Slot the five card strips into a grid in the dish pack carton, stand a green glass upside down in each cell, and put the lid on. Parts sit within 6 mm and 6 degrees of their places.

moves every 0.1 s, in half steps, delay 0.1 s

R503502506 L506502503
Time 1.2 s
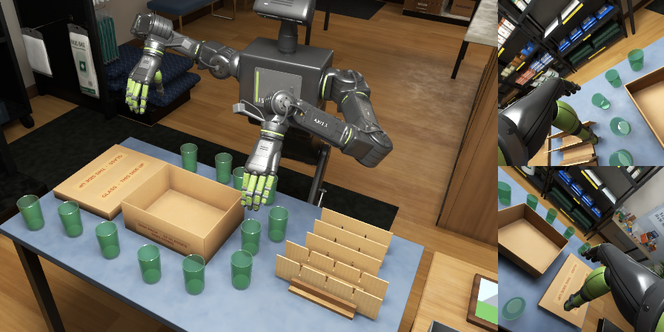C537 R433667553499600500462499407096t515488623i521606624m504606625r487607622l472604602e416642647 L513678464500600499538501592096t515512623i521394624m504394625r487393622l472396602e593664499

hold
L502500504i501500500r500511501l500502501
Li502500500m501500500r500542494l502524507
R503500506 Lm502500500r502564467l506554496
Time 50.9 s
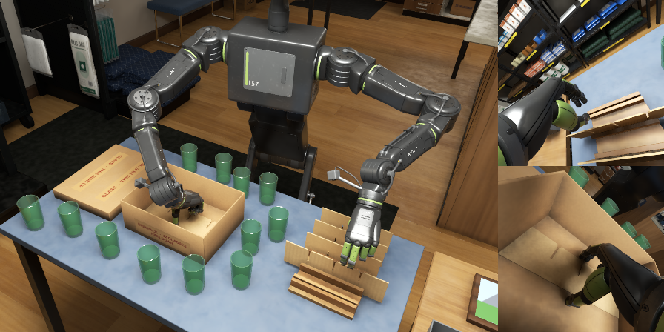C537 R463741503501600502546498589080t515497624i524591625m506594625r490540566l478539560e432663546 L572707436495600491534510593020t515471624i524436625m506436625r490460566l478461559e639647519

Ri500498500m500488500
Rt500504500i500498500m500499500
Rt500508501i500496500m500498500r500500498l501500498
Rt500510501i500495500m500497500r500500497l501500497
hold
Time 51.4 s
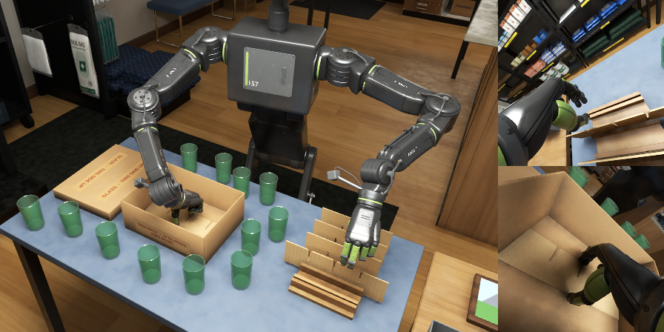C537 R463740503501600502546498589070t515502624i524586625m506587625r490540565l479539559e432663546 L572707436495600491534510593020t515471624i524436625m506436625r490460566l478461559e639647519

Rr500500497l500500497
Rr500500497
R500506508
Rr500500497l500501498
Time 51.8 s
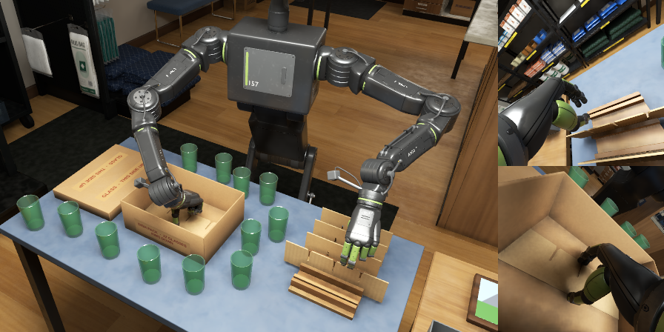C537 R463740503501600502546498589068t515502624i524584625m506587625r490540562l479539556e432663546 L572707436495600491534510593020t515471624i524436625m506436625r490460566l478461559e639647519

hold
hold
R500504508r500501499l500501499
hold
hold
R502506510r499501499
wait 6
R500500508
hold
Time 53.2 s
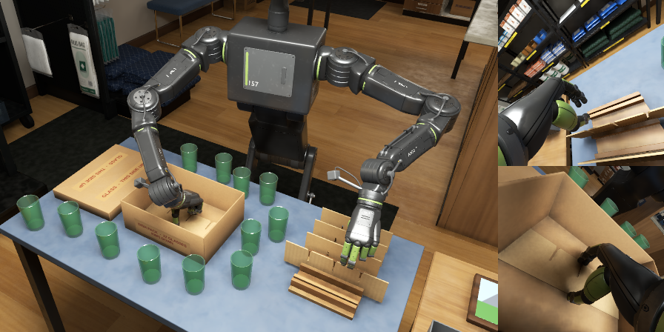C537 R463740503501600502546498589067t515503624i524584625m506586625r490541558l478541553e432663546 L572707436495600491534510593020t515471624i524436625m506436625r490460566l478461559e639647519

R499498507
R499496507
R499494507r500501500
R500492506
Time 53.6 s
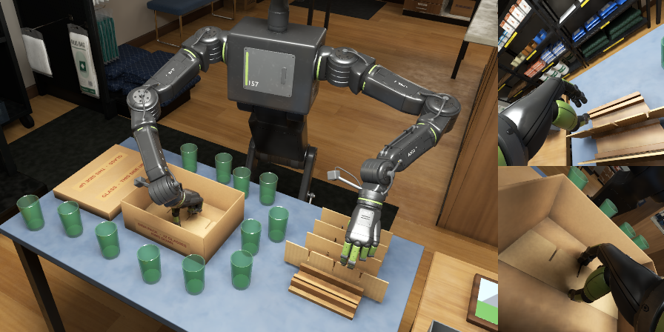C537 R462739503501600502546497589061t515508625i524583625m506586625r490542558l478541553e431663546 L572707436495600492534510593020t515471624i524436625m506436625r490460566l478461559e639647519

R500490506
R500490506
R499492507
hold
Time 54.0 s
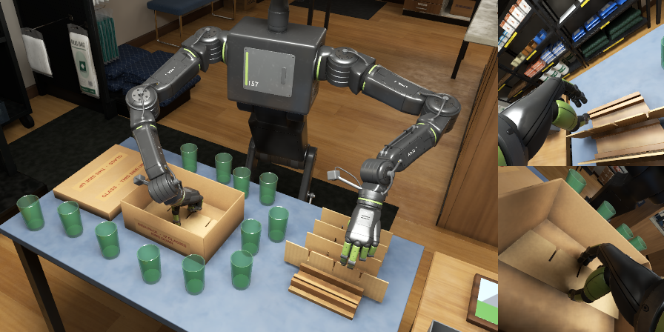C537 R463737503501600503546497589061t515508625i524583625m506586625r490542558l478541553e431662546 L572707436495600491535510593020t515471624i524436625m506436625r490460566l478461559e639647519

R500498506
hold
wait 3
R499498507500502500500
R499498507500504500500
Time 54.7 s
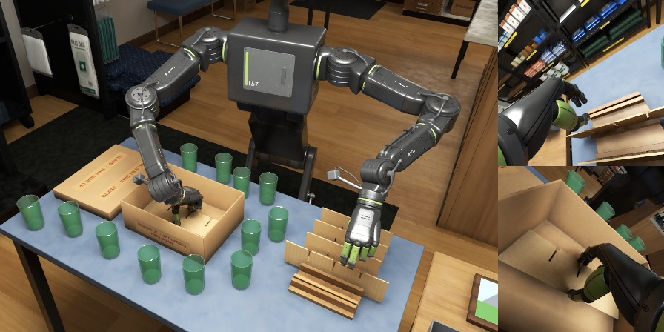C537 R463737503501600503546497589061t515508625i524583625m506586625r490542558l478541553e430661546 L572707436495600491534510593020t515471624i524436625m506436625r490460566l478461559e639647519

R500498506500504500500
R500498506500504500500
R499496507499504501500
R499492507497504500500
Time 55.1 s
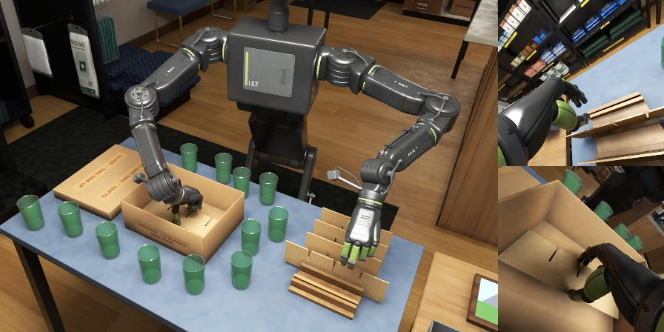C537 R463736503501600503549497587061t515508625i524583625m506586625r490542558l478541553e429661547 L572707436495600491534510593020t515471624i524436625m506436625r490460566l478461559e639647519

R499488504
R500482506
R500476506
R500474506
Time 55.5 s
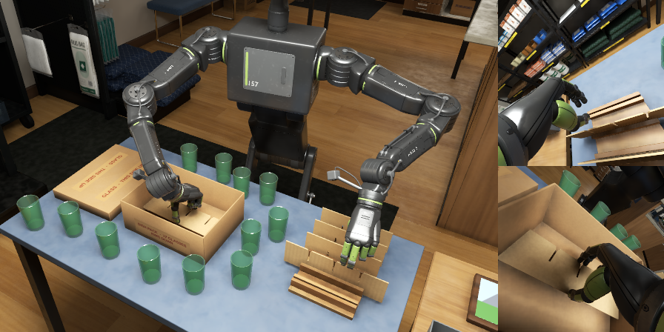C537 R463733503501600502550498587061t515508625i524583625m506586625r490542558l478541553e428659547 L571707436495600491535510593020t515471624i524436625m506436625r490460566l478461559e639647519

R500474506
R497474506
R497474506
R500474506
